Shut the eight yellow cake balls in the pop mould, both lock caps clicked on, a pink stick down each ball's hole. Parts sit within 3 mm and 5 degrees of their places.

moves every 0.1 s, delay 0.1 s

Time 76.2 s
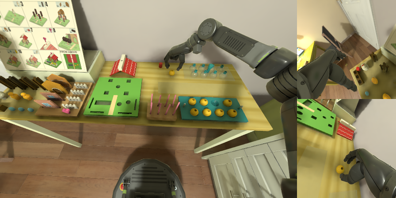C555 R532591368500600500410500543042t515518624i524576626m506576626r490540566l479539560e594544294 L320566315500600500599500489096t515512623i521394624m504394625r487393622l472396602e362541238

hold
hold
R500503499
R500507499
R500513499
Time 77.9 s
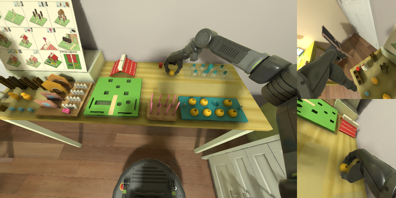C555 R532599368500600500410500543028t515525624i523568625m506568625r490540566l479539559e594549293 L320566315500600500599500489096t515512623i521394624m504394625r487393622l472396602e362541238

R500496499m500499500l501500497
R500491499500501500500t500503500i500497500m500498500r500500497
R503481496500503500500l500501498
R508471490500504500500t500504499i499497499m500497499r500501498e512482493
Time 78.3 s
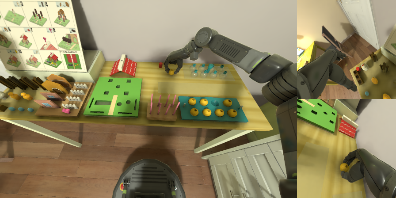C555 R532596368500600500410500545027t515526625i524567626m506568625r490540562l479539556e595547293 L320566315500600500599500489096t515512623i521394624m504394625r487393622l472396602e362541238

R518470480500506500500
R528480468500507500500
R537492458500509500500
R540498455499508501500
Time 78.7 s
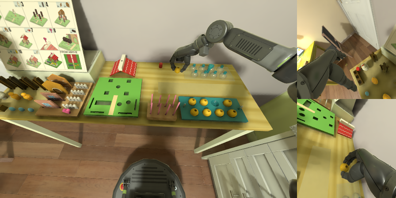C555 R541589358500600501415500553026t515526624i523567625m506567625r490541561l479540555e608542284 L320566315500600500599500489096t515512623i521394624m504394625r487393622l472396602e363541238

R539498455499508501500e542497456
R539499454499507500500e538497454
R538499454500507500500e535498451
R539499454500507500500
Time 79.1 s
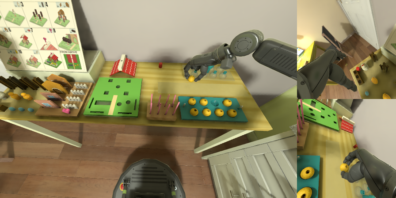C555 R555588341500600500421500561026t515527624i523567625m506567625r490541561l479540555e624541266 L320566316500600500599500489096t515512623i521394624m504394625r487393622l472396602e362541239

R539500455499508500500
R540499455499507500500
R537502457499507500500
R533505462500506500500
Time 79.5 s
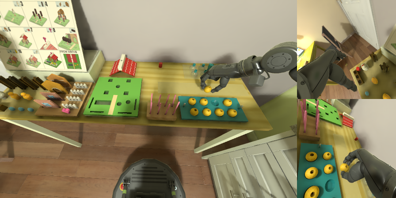C555 R571589322500600500428500569025t515527624i523567625m506567625r490541561l479540555e633543245 L320566316500600500599500489096t515512623i521394624m504394625r487393622l472396602e362541239

R524510472500505500500
R513512485
R505512494
hold
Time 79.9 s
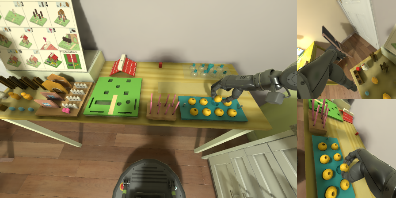C555 R576593317500600500430499572025t515527624i523567625m506567625r490541561l479540555e635545235 L320566316500600500599500489096t515512623i521394624m504394625r487393622l472396602e362541239

hold
hold
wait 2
R501504499
R501508499
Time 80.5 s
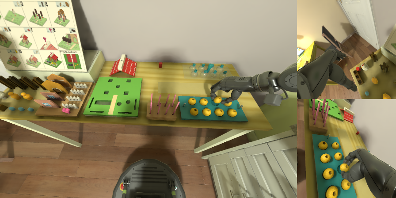C555 R576593316500600500430500572025t515527624i523567625m506567625r490541561l479540555e635545235 L320566316500600500599500489096t515512623i521394624m504394625r487393622l472396602e362541239

R501511499
R501510500t500503500i500498500
R501507500t500501500i500499500m500499500
Rt500499500i500501500m500501500
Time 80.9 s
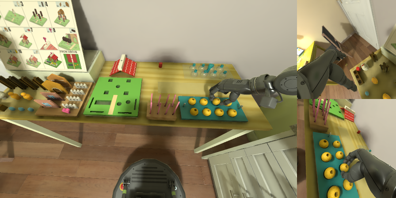C555 R576597316500600500430500572025t515527624i523567625m506567625r490541561l479540555e635545235 L320566316500600500599500489096t515512623i521394624m504394625r487393622l472396602e362541239

Rt500499500i500502500m500502500
Rt500498500i500503500m500503500
Rt500497500i500503500m500503500
Rt500496500i500504500m500504500
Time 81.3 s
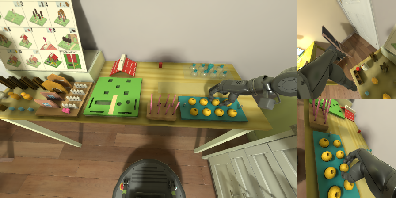C555 R576598316500600500430500572030t515525624i523569625m507569625r490541561l479540555e635545235 L320566316500600500599500489096t515512623i521394624m504394625r487393622l472396602e362541239

Rt500496500m500504500r500500502l500500502
Rr500499503
Rt500498500i500501500
R500496499i500501500r500500502l500500502
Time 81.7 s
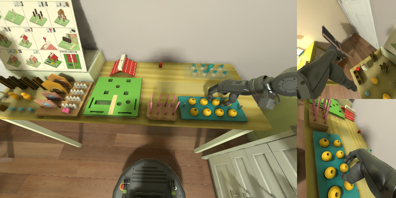C555 R576598316500600500430500572038t515521624i524573625m507574625r490540564l478540557e635545235 L320566316500600500599500489096t515512623i521394624m504394625r487393622l472396602e362541239

R500491499500499500500r500500502
R501479501500498500500
R502466504500497500500l500499501
R503461516500496500500
